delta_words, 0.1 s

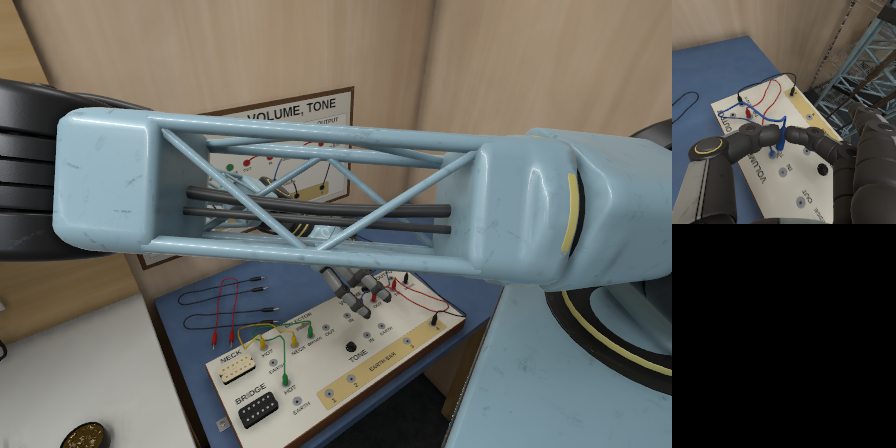R 85 558 581, 78 62 -7, -2 -9 -100, 2, tips 0 -15 158, 30 93 177, 0 11 161, -30 92 177. Base. Camera 724, 1 59 81, 100 -2 0

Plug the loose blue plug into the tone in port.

R right 6 down 1 near 18 ccw 9 tipright 5 close 2t500508495i500500500m500485491r500502499
